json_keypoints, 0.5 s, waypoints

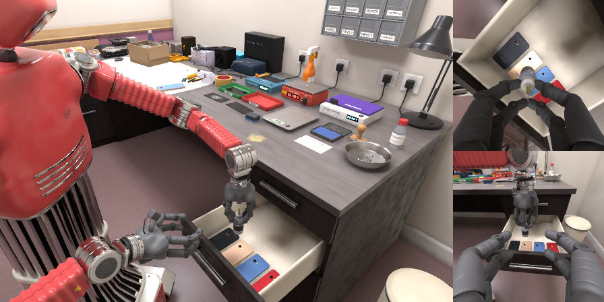R 456 -58 305, 59 73 -35, 77 -63 0, 54, tips 18 -35 147, 18 35 147, -18 35 146, -18 -35 146. L 581 106 201, 0 0 -100, 100 4 0, 17, tips 18 15 146, 18 -18 146, -18 -7 146, -18 4 147. Camera 618 -568 874, -10 85 -52, 99 12 0
{"right": {"points": [385.0, -145.0, 346.6, 427.2, -34.3, 305.0, 484.8, -81.3, 304.8], "thumb": [18.5, -35.3, 146.7], "index": [18.4, 35.0, 146.7], "middle": [-18.4, 34.5, 146.5], "ring": [-18.4, -35.3, 146.2]}, "left": {"points": [580.8, 106.3, 321.1, 599.7, 107.2, 201.2, 562.4, 105.8, 201.1], "thumb": [18.3, 15.2, 146.4], "index": [18.4, -18.1, 146.0], "middle": [-18.4, -6.7, 145.9], "ring": [-18.4, 3.6, 146.5]}}

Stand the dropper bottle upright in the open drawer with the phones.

{"right": {"points": [384.8, -144.7, 346.4, 427.3, -34.0, 305.0, 484.9, -81.0, 305.1], "thumb": [18.5, -35.5, 146.3], "index": [18.4, 35.6, 146.3], "middle": [-18.4, 34.9, 146.5], "ring": [-18.4, -35.3, 146.7]}, "left": {"points": [619.0, 143.3, 263.3, 632.8, 148.1, 143.7, 611.6, 143.1, 143.1], "thumb": [18.3, -0.3, 139.8], "index": [21.4, 3.9, 137.0], "middle": [-18.4, 14.4, 134.4], "ring": [-18.4, -19.4, 133.0]}}
